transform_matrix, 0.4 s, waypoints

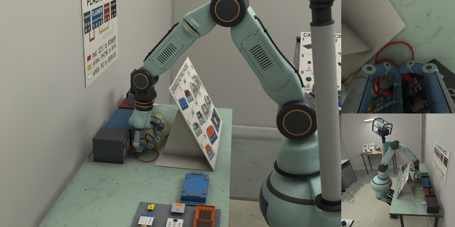R 442 -64 823, 4 0 -100, 95 31 3, 0, tips 0 -6 133, 10 4 132, -6 2 133. Base. Camera 179 1260 1472, 12 -93 -36, -99 -14 2
matrix: -0.305 0.952 0.036 0.442 0.952 0.305 -0.002 -0.064 -0.013 0.034 -0.999 0.823; gripper: 0.000; thumb: 0.000 -0.006 0.133; index: 0.010 0.004 0.132; middle: -0.006 0.002 0.133
base: 0.000 0.000 0.000

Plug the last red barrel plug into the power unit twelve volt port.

matrix: -0.086 0.992 0.087 0.455 0.996 0.088 -0.019 -0.062 -0.026 0.085 -0.996 0.823; gripper: 0.006; thumb: 0.000 0.007 0.122; index: -0.007 -0.004 0.118; middle: 0.012 -0.007 0.117
